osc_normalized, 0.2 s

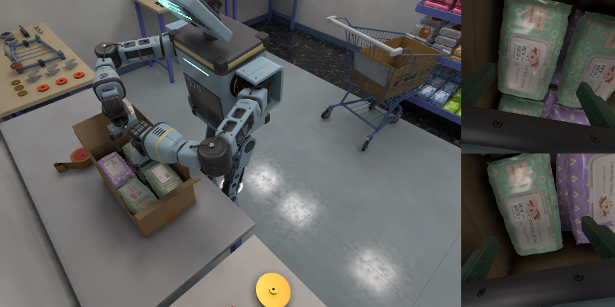R 416 -113 222, -6 0 -100, 100 2 -6, 110. L 413 100 221, -7 -1 -100, 100 1 -7, 110. Base. Camera 646 865 1098, -44 -53 -73, -77 64 -1

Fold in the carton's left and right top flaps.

[0.046, 0.014, 0.218, 0.002, -0.046, 0.000, -1.00, 0.210, -0.009, 0.212, 0.001, -0.050, 0.001, -1.00, 0.000, 0.000, 0.000]
